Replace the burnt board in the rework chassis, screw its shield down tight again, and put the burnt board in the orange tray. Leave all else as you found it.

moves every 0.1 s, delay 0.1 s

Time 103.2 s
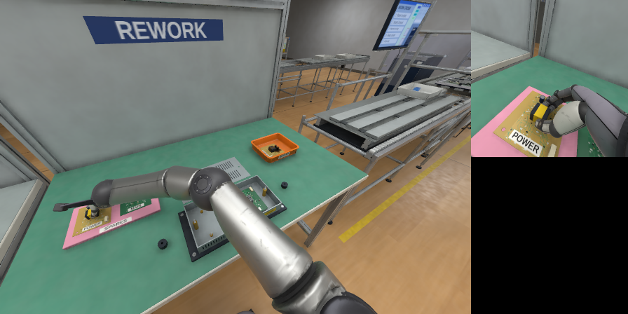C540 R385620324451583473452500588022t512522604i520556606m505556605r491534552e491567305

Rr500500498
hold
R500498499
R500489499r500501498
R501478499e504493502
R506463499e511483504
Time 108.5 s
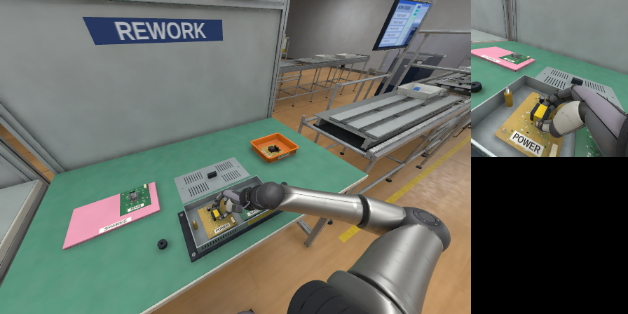C540 R490619323447580472453500588021t512522604i520556606m505556605r491536547e595582291

hold
Rt501506499i500497499m500498499
Rt499500500i499500500m500499500
Rt500498500i500502500m500501500
R499499499t500497500i500503500m500503500
R499492499t500497500i500504500m500504500
R499481501t500497500i500504500m500504500
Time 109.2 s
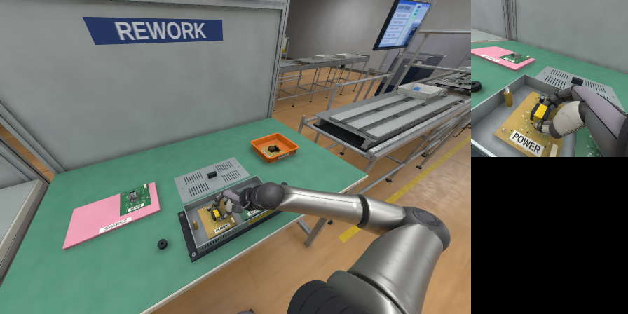C540 R490619323447580472453500588027t512519605i520559606m505559605r491536547e595582291

R498469507499500500500i500503500r500499503
R497462516499500501500t500502500i500499500m500498500r500498505
R494468535r500498506
R492479554499500502500i500497500r500499505
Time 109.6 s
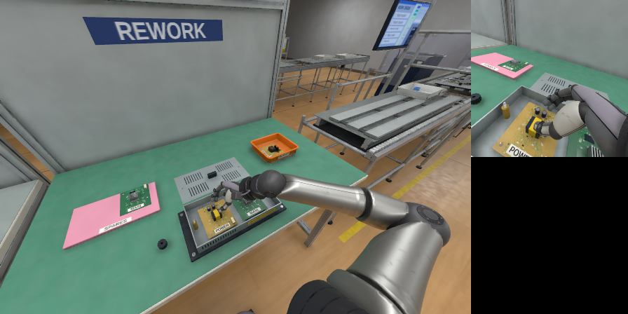C540 R489609326447580472453500588030t512518605i520561606m505560605r491534551e595579292

R490491567
R489497571499499502500r500500502
R489500571
R489502570500500502500
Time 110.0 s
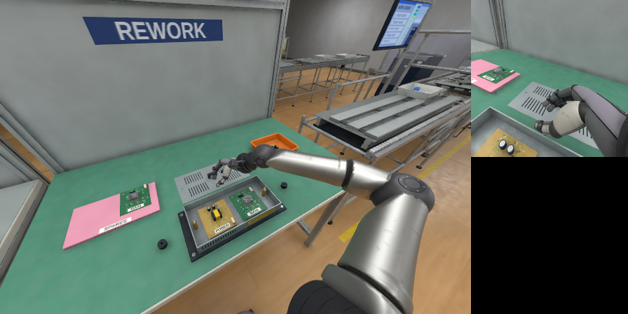C540 R486605349446578469452501588026t512520605i520559606m505559605r491534555e586567301

R490507564
R492513554500500502500
R495517536
R498519518
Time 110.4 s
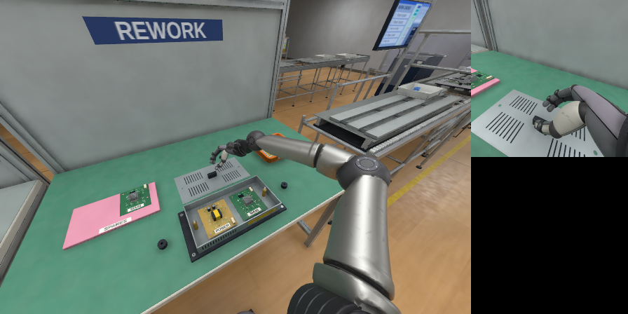C540 R483608371444577469452501588026t512520605i520559606m505559605r491534555e573564311

R500513505
R500506500
hold
hold
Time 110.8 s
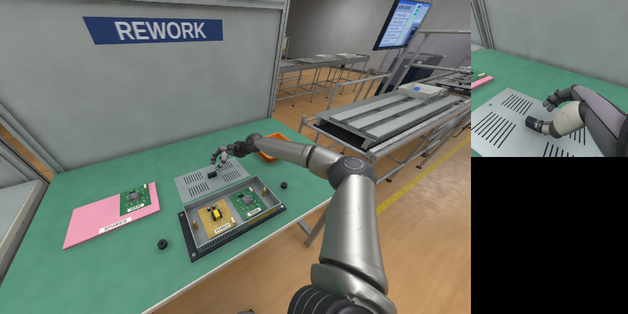C540 R483612374444577469452500588026t512520605i520559606m505559605r491534555e569566314

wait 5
R500499498
hold
hold
hold
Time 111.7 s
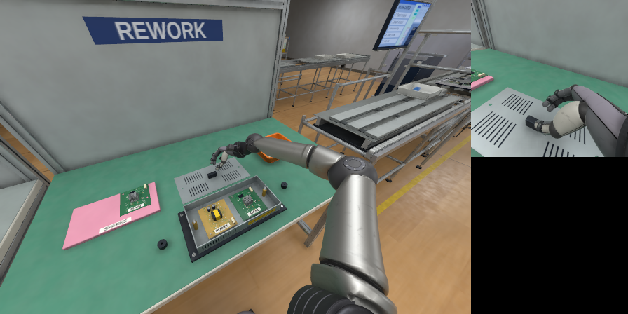C540 R483612374444577469452500588026t512520605i520559606m505559605r491534555e569566313

R495505496500499501500e500506501
R490511494e497507503
R489519493500499500500e496509504
R491521494
R495522496
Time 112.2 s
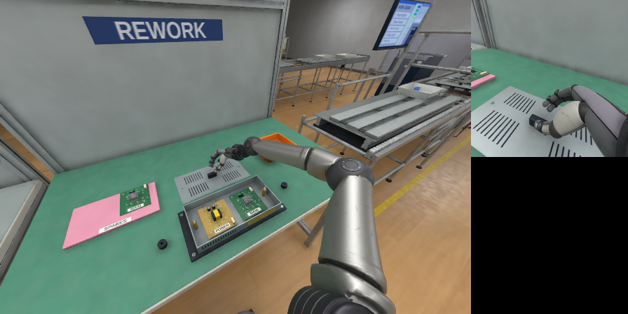C540 R480615372444576468451500587026t512520605i520559606m505559605r491534555e568568314

R497519498
R499512499
Rt500504500i500495500m500496500
Rt500505500i500494500m500495500
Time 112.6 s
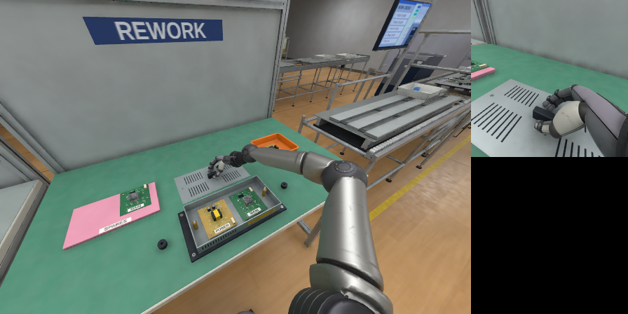C540 R479623371444577468451500587026t512520605i520559606m505559605r491534555e567571315

Rt500505500i500494500m500495500
Rt500505500i500494500m500495500
Rt500505500m500495500
Rt500502499i500498499m500499499
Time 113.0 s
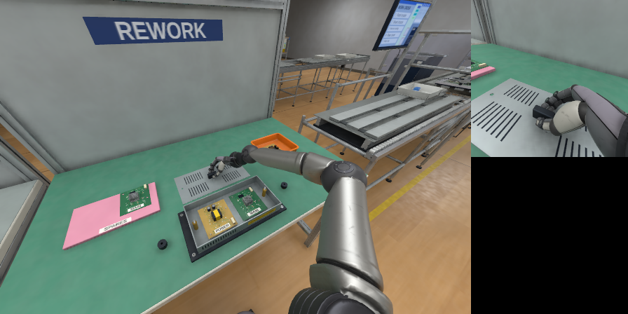C540 R479623371444577468451500587015t512525605i520552606m505553605r491534555e567571315

R499499499t501505498i500496498m500499499r500500499
Rt501510497i499494498m500497498r500500497
Rt501511496i499494498m500495498
Ri499493498
Rt501511497r500500498
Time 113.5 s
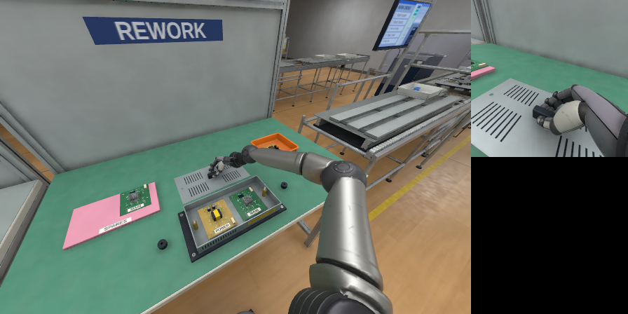C540 R479623371444577468451500587010t512528604i520550605m506551604r491534552e567571315

Rr500500498
Rr500500498
Rr500501498
R500497499
R500489499r500501498
R500477499
R499461499
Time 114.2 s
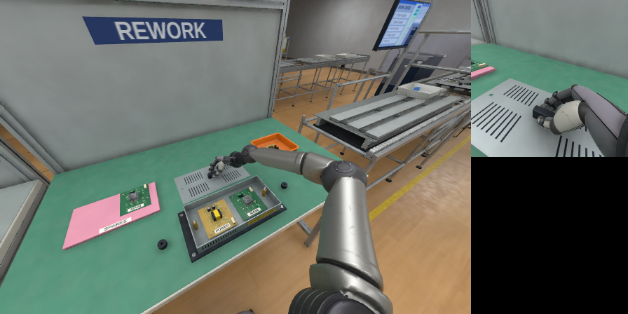C540 R479622371444577468451501587010t512528604i520550605m506551604r491535549e568571315

R501451496t503511496m499495498r500501499
R508453483
R518463467500501500500
R527479452500502500500e546502468
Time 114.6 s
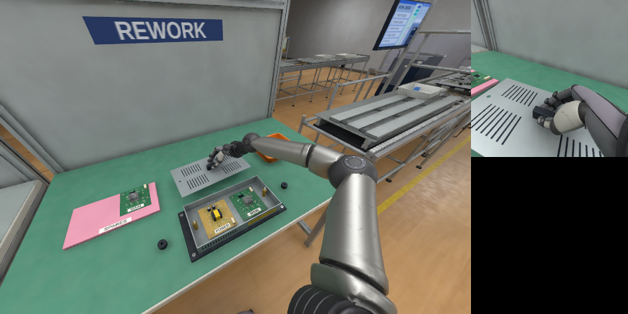C540 R480608370444577468451500587010t512528604i520550605m505551605r491536547e570564312

R531489444
R531497440500501500500
R530499439500501500500
R529500441
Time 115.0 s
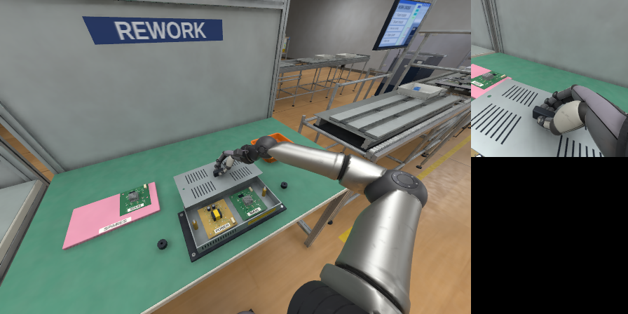C540 R490603353443577470453500588010t512528604i520550605m505551604r491536547e586568300

R528502445500501500500
R522504457499501500500
R516507470
R508506484
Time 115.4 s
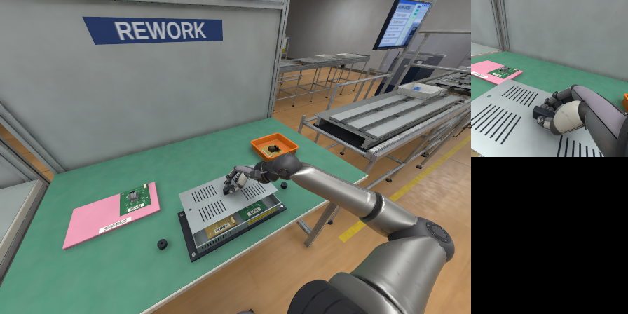C540 R500603334442576471455499589010t512528604i520550605m505551604r491536547e598588286

R503504493500500499500
hold
hold
hold
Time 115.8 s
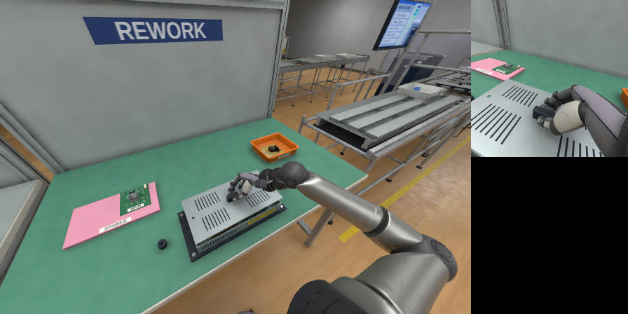C540 R502605330442577471455500589010t512528604i520550605m505551604r491536547e599593282

hold
hold
hold
hold
R499501500499500500500
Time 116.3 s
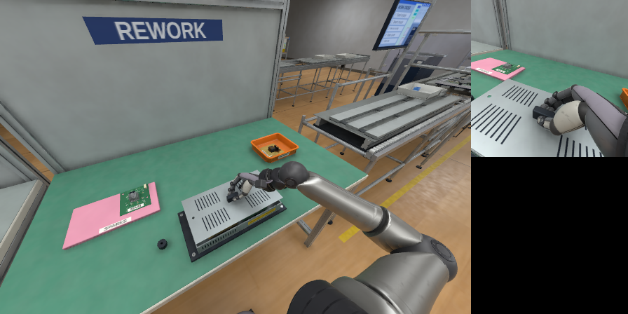C540 R502605330443577471455500589010t512528604i520550605m505551604r491536547e599592282

R499504499499501500500
R499506499498501500500
R499506499
R499505500
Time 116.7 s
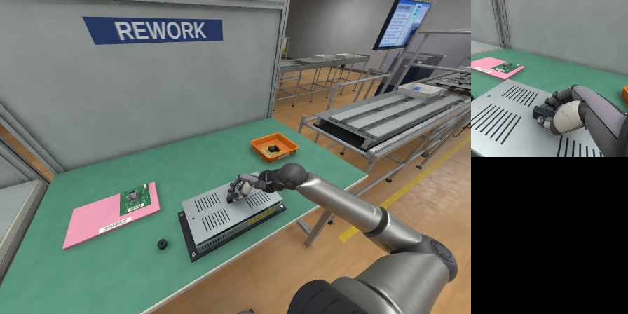C540 R502607329442576470456501590010t512528604i520550605m505551604r491536547e599593282

R499505500
R499505499
R499506499
R499505499
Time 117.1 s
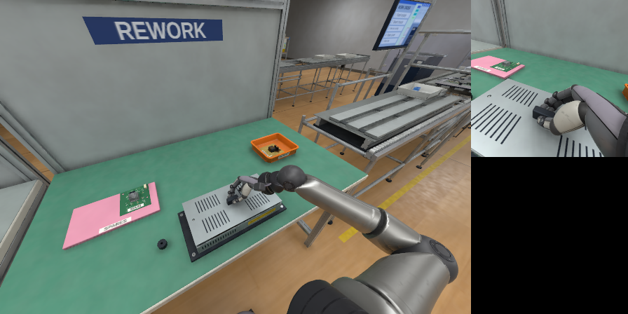C540 R502609330442576470456502590010t512528604i520550605m505551604r491536547e599593281

R499505500
R500505500
R500504500
hold
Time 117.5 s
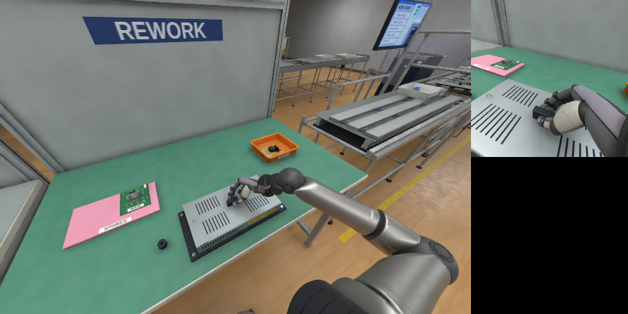C540 R502611330442576470456502590010t512528604i520550605m505551604r491536547e599593281

hold
R499501499t502509498i499495498m500497499
R499501499500501499500t501503500i500498500m500499500
Rt500499500i500501500m500501500
R499499499t500498500i500502500m500502500
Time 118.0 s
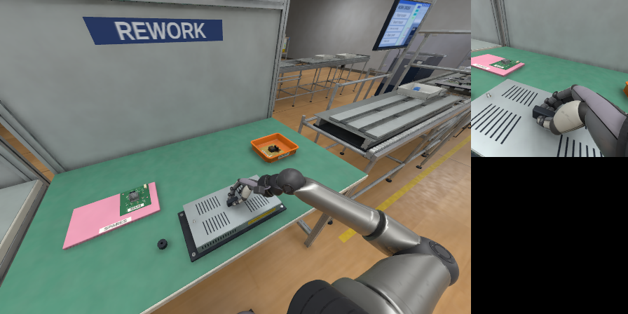C540 R502612330442576471456502590011t513527604i521550606m505551605r491536547e599593281

R499491499t500497500i500503500m500503500
R499481500500498500500t500496500i500504500m500504500
R501476501504490499500t500495500i500507500m500505500r500499503
R505477504509481498500t500497500i500504500m500503500r500499504
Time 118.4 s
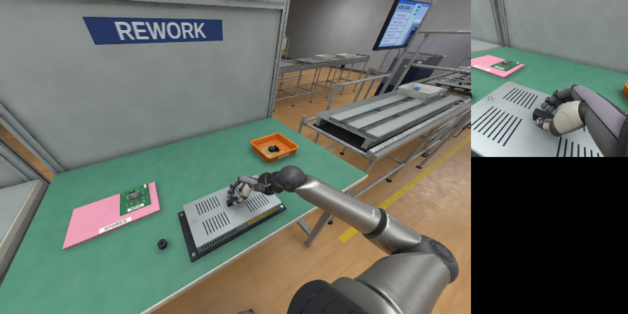C540 R502608330443576470455502590018t513524604i520554606m505555605r491536547e599593281

R516483511513473497500t500490500i500511500m500510500r500499504
R530489519515468496500t500490500m500510500r500499505
R545494526517465496500
R556496531518461496500r500499503
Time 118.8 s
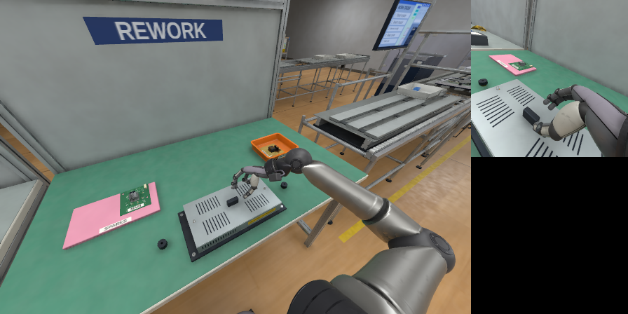C540 R510603334457583466429492570038t512515604i520565606m505565605r491534553e598590284

R561498534520457495500
R563498535522453494500
R564498535524452494500
R563500533524451494500
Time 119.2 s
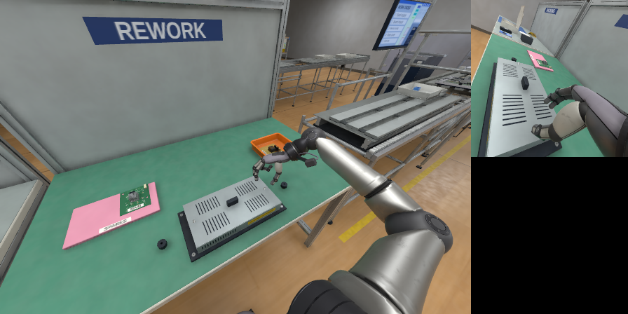C540 R532603346479593471404485522042t512512604i520566606m505567605r491533555e596582290

R554509528524451494500
R542518521522453493500
R525524512518462494500
R512523505513473495500
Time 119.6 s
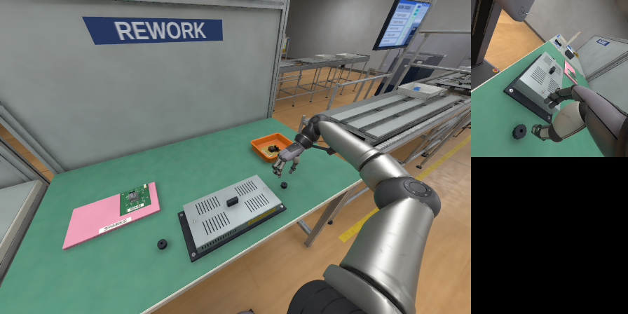C540 R551606356496600492408493462042t512512604i520566606m505567605r491533555e588568299

R504516500507485497500
hold
R499502499
hold
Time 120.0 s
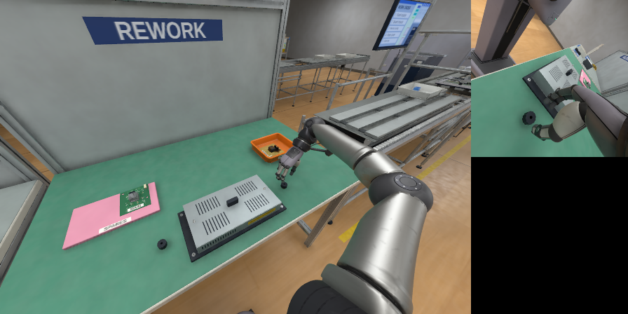C540 R553612357500600500416499446042t512512604i520566606m505567605r491533555e586567301

hold
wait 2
R500506499
R499513498
R499523498
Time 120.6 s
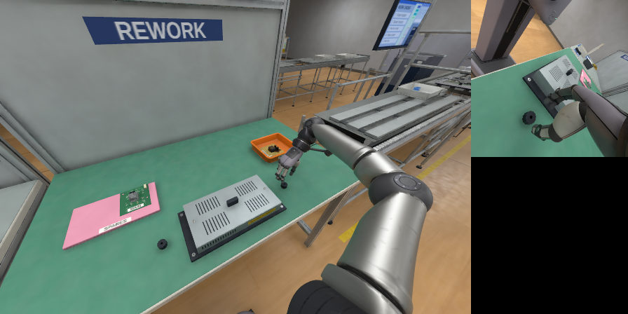C540 R553612357500600500416500446042t512512604i520566606m505567605r491533555e586567301

R499527499t500504500i499496499m500496500
R500525499
R500520499t500502500i500499500m500500501
R499511499t501506499i500497500m500499500
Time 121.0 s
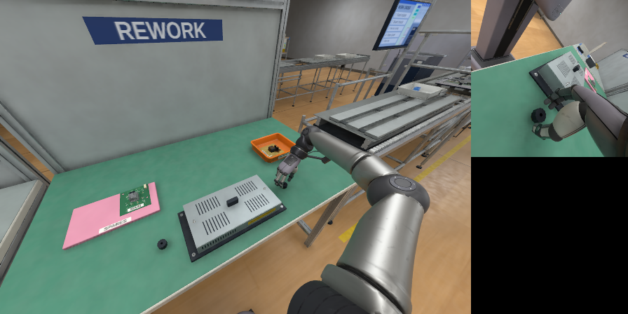C540 R553621357500600499416500446037t512515604i520563605m505564605r491533555e586569301

R499504499500501500500t500501500i500500501
Rt500506500i500497500m500496499r500501499
R499499499500500500500t500505501i500494500m500493500r500500501
Rt500510501i500488500m500489501
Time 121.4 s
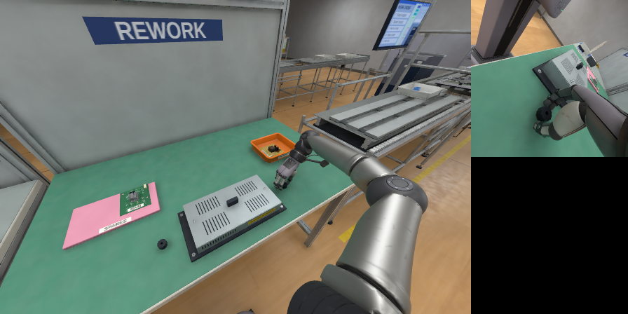C540 R553624357500600499416500446032t513518604i520562606m505563605r491534555e586570301

Rt500508500m500489500
Rt500504499i500498499m500499499r500500499
Rt501509497i499498498m500500498r500500498
R500500500t501511496i499498498r500500497
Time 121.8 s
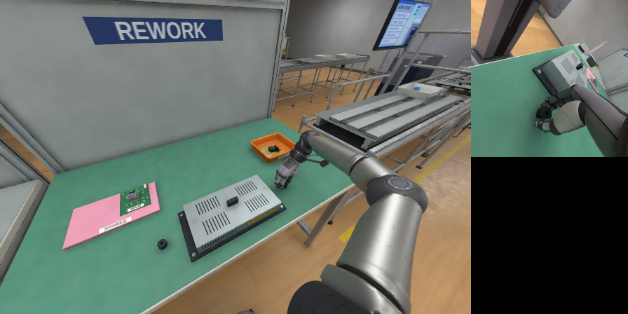C540 R553624357500600499416500446020t512522605i520554606m505555606r491533556e586570301

Rt501509497i499496499m500498499
Rt501508498i499493499m500495499r500500498
Rr500500498
Ri499492498r500500498
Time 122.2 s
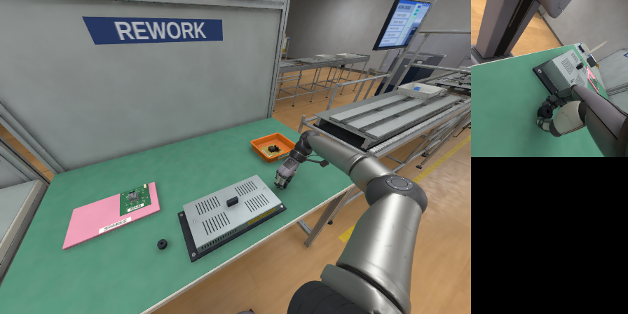C540 R553624357500600499416500446019t513525604i520557605m505557605r491533553e586569301

hold
Rt501510498i499494499r500500498
R499498499501499500500
R499491499501493500500
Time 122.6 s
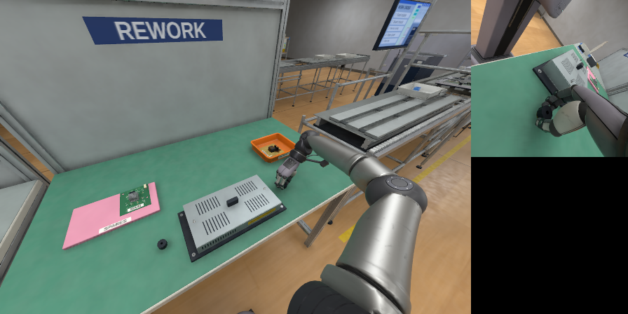C540 R553624357500600499416500446019t513524604i520555605m505555605r491533551e586569301

R500482499500486500500i499494498m500497499r500501498
R499471499500478500500
R499465499500472500500
R495464497500467500500
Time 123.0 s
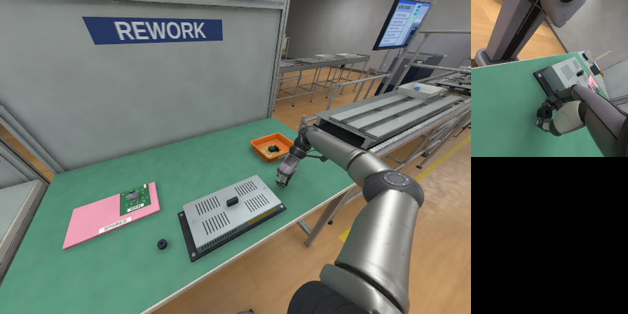C540 R553619357500600500424500435019t513524605i520555606m505555605r491534548e583567303

R490468495500466500500t501512496i499493498m500496498r500501499
R482476490500466499500t502514496m500495498
R475485486500466499500t502512496m500496498r500501499
R469492483500466500500t501509497i499494498m500497499r500501499
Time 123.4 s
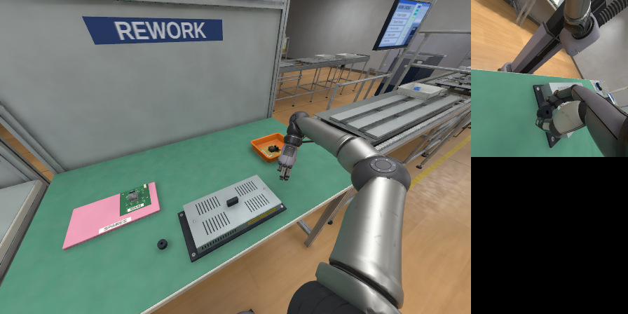C540 R550608355500600500456500410018t513525604i520555605m505556605r491535547e576561307

R465496481500466500500t501510497
R464499480499468500500t501511497i499493498m500496499
R465501480500469500500t501513497i499492498m500495499
R472504484500472500500t502514496
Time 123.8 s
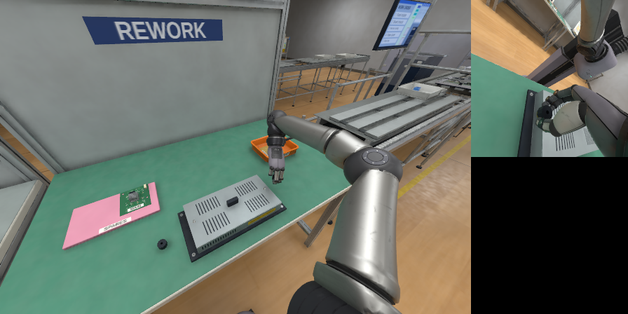C540 R539606349500600500497500400018t513524604i520555605m505556605r491536546e571557309

R481506489500476500500m500495498
R490506494500484500500
hold
Rt501509497i498494498m500497499
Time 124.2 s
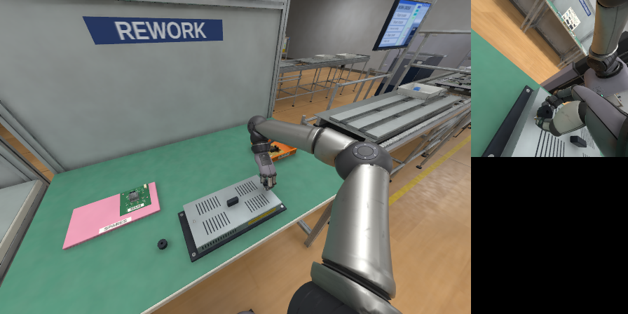C540 R531608345500600500527500404018t513525604i521555605m505556605r491536546e567554311

hold
hold
hold
hold
